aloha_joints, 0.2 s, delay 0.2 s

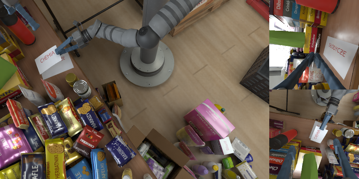R joints 99 48 -79 81 146 -139 90, 584 -343 1119, 0 0 -100, 5 100 0, 124. L joints 72 -11 -119 77 6 -72 -135, 573 -280 871, 82 -53 -23, -19 12 -97, 0. Camera 799 332 1824, -26 -15 -95, -52 85 1
[1.253, -0.196, -2.085, 1.346, 0.105, -1.249, -2.354, 0.00, 1.725, 0.836, -1.379, 1.407, 2.549, -2.419, 1.567, 1.00]

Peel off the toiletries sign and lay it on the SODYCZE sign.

[1.344, -0.244, -2.102, 1.289, 0.475, -1.044, -2.594, 0.00, 1.724, 0.836, -1.379, 1.407, 2.549, -2.419, 1.567, 1.00]
